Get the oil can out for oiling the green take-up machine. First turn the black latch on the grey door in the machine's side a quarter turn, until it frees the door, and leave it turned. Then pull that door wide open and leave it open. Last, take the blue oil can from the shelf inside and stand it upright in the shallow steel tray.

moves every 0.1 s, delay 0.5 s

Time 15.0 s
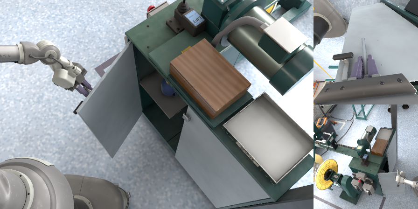C568 R427747366541586471558500582016e342657339

R482501538501517500500
R489501526501511501522
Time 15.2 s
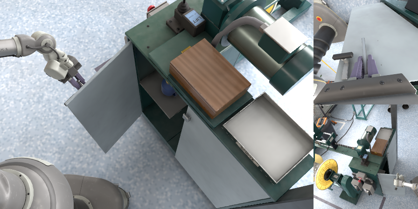C568 R420747373537586465569500572016e343660340

R495500515501506501500
hold
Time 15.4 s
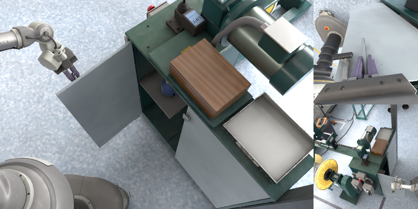C568 R416747379532586461576500564016e348663342

hold
R499499501
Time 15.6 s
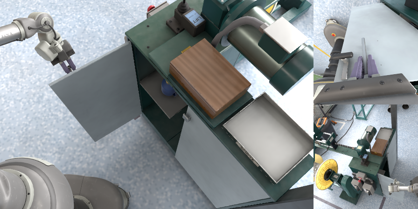C568 R412747387527586457584500554016e354665345

hold
hold
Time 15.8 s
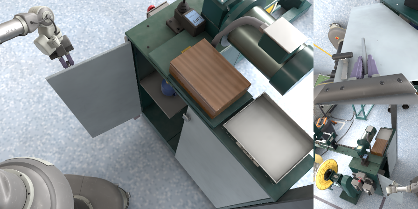C568 R411747390525586456586500551030e357666346

hold
hold
